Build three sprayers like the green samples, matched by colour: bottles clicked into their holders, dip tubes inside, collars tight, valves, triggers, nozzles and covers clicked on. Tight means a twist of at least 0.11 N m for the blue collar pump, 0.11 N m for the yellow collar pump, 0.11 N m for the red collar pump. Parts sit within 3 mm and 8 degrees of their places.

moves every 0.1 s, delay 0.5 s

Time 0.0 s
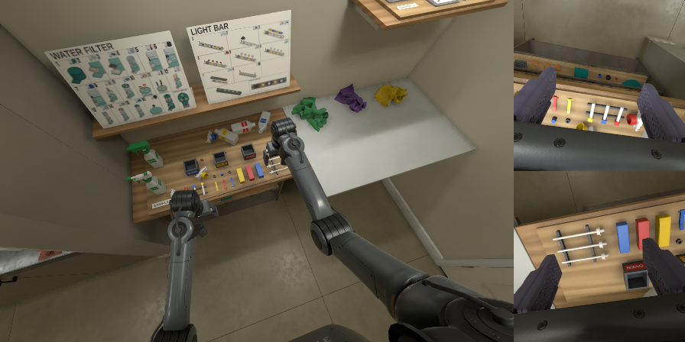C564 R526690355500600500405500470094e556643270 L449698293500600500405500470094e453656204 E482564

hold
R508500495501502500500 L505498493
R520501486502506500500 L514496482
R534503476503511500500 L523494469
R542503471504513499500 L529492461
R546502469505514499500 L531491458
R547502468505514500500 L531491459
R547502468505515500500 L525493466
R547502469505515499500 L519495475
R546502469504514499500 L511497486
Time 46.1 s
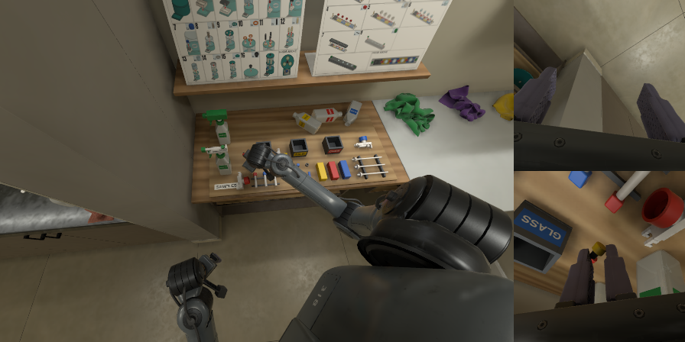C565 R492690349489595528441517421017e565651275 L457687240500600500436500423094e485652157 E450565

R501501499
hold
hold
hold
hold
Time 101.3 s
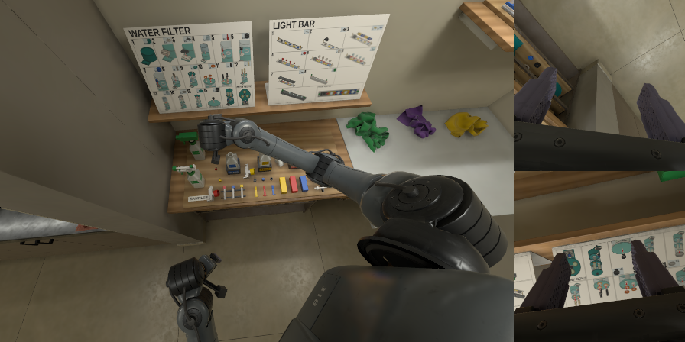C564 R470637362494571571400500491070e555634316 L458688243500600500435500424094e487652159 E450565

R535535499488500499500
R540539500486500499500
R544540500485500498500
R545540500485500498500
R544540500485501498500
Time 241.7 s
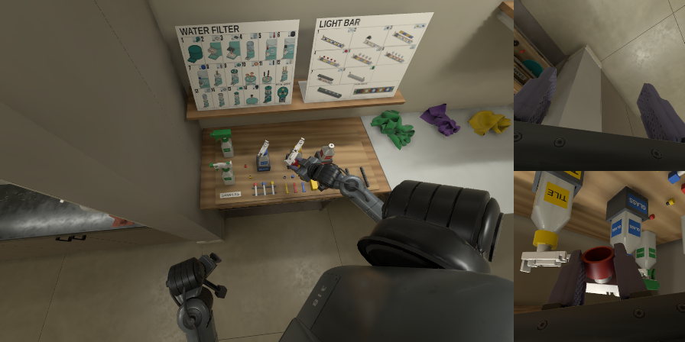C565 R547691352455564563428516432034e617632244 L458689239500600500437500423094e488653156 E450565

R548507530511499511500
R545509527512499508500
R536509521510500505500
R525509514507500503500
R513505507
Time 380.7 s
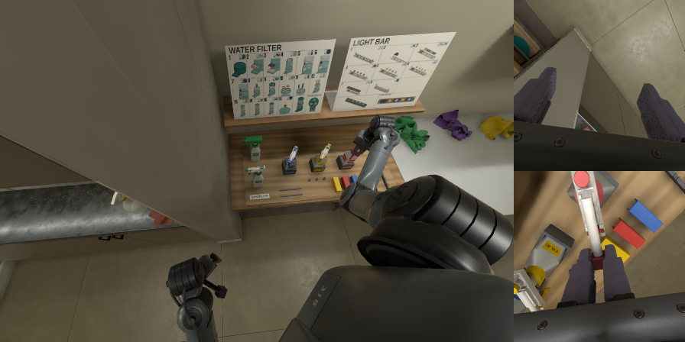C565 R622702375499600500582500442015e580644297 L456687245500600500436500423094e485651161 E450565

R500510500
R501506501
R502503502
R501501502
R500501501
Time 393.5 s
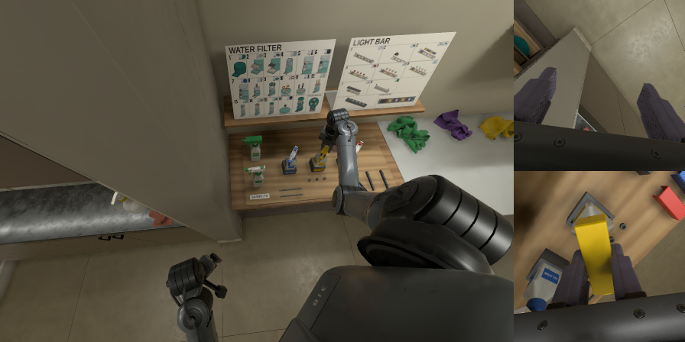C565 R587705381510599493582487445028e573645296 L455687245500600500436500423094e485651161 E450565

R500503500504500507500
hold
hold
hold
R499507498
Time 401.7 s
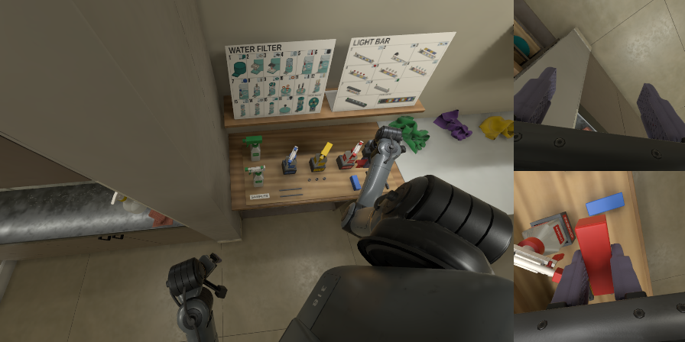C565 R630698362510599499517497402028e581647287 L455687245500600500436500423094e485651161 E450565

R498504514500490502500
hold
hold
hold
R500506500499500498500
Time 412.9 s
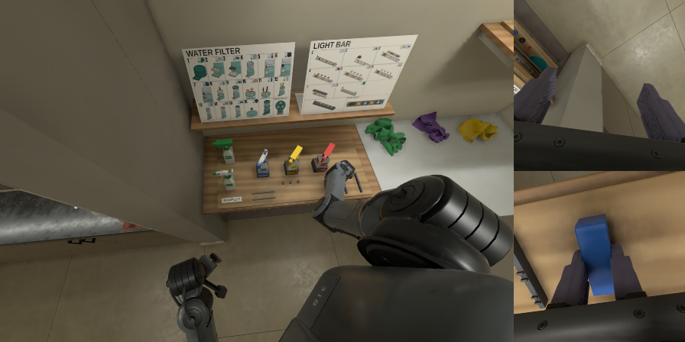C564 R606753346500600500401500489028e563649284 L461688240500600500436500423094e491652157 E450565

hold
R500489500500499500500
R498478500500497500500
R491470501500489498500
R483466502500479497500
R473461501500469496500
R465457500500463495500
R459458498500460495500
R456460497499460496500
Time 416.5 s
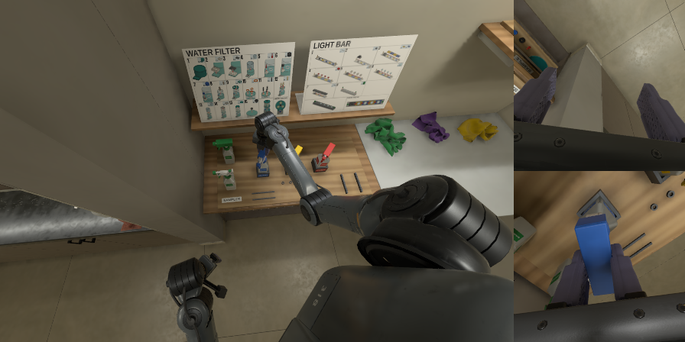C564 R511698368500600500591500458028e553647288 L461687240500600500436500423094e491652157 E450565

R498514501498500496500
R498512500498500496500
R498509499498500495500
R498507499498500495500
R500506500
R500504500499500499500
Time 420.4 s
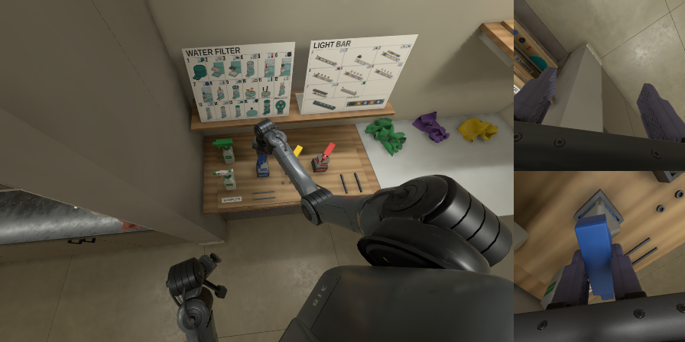C564 R511708368500600500591500458028e553647288 L461687240500600500436500423094e491652157 E450565

hold
hold
R500487500
R501475499500502500521
R506473493500513501500
R513479485499526501500
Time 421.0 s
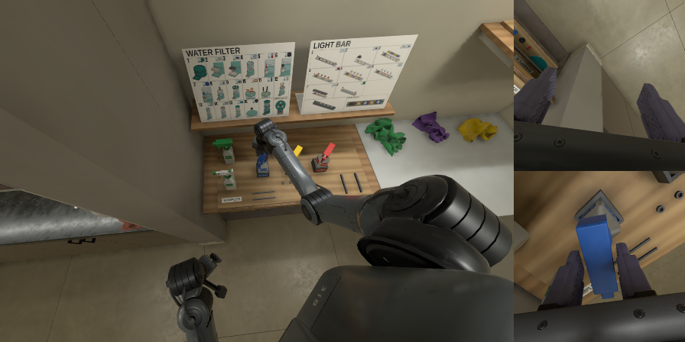C564 R511707368500600500591500458039e553647288 L461687240500600500436500423094e491652157 E450565

R519484479499537500500
R521486477499544500500e520507479
R522489474500547501500e525506478
R522491473501548501500
R523494473501548501500
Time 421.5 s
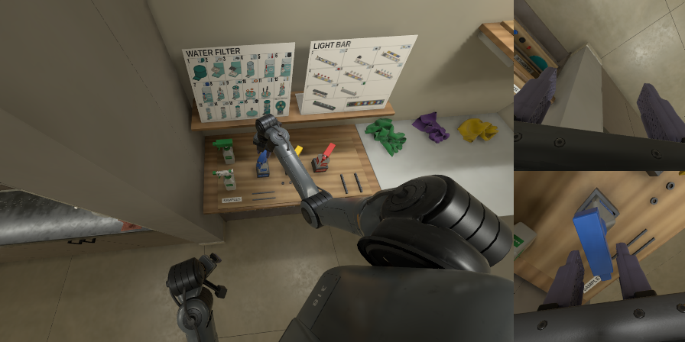C564 R514697365499600500581501441043e554649284 L461687240500600500436500423094e491652157 E450565

R523496474502547502500
R522499475503547503500
R521502477504547503500
R520505480505547504500
R519507483506546506500
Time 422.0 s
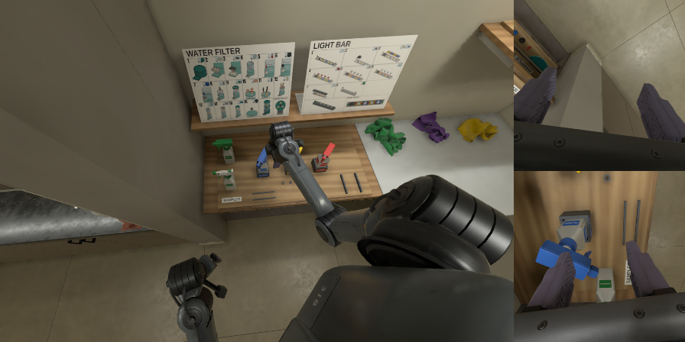C564 R526691351497600503505503400060e568652271 L461688240500600500436500423094e491652157 E450565

R516511487506546507500
R514513492506544508500
R512513497506537507500
R508512498505528506500
R504507499503515503500
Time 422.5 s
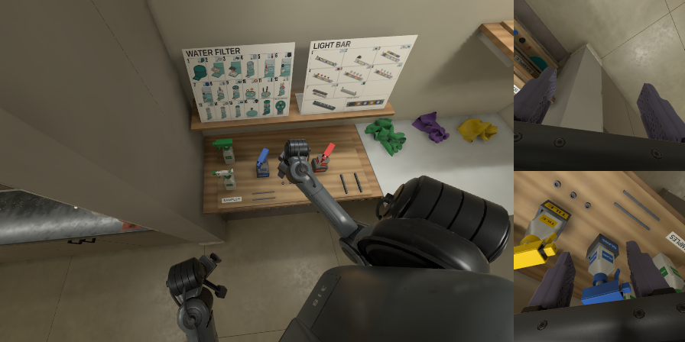C564 R537692339496599515425507434060e584650257 L461688240500600500436500423094e491652157 E450565

hold
R501500502
hold
hold
hold
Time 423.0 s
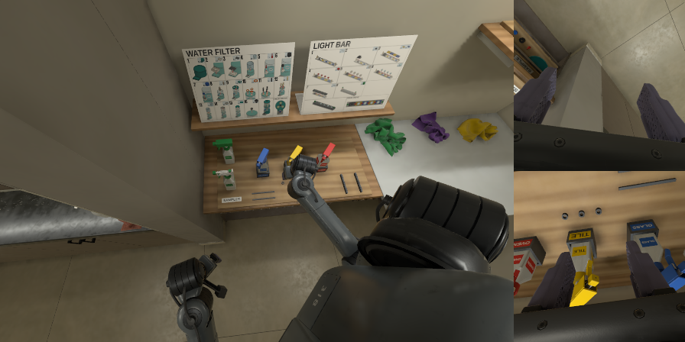C564 R543698336497597526401499489060e580650245 L461688240500600500436500423094e491652157 E450565

hold
hold
hold
hold
hold
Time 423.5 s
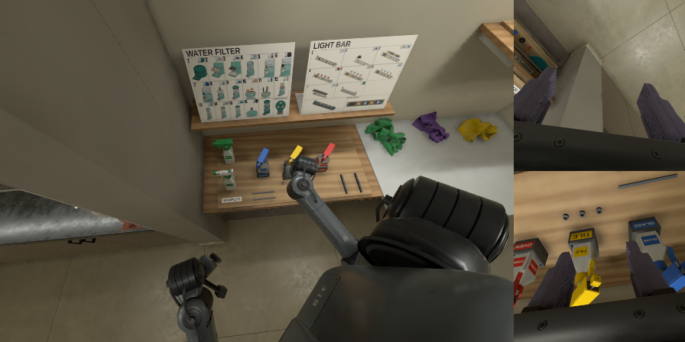C564 R543698337497597526401500489060e580650246 L461688240500600500436500423094e491652157 E450565

hold
hold
hold
hold
hold
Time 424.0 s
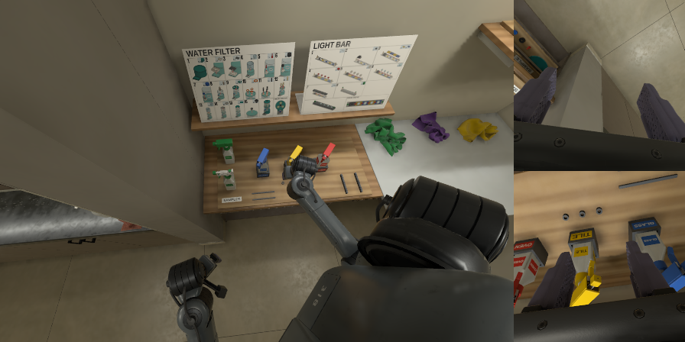C564 R543698337497597526401500489060e580650246 L461688240500600500436500423094e491652157 E450565

done
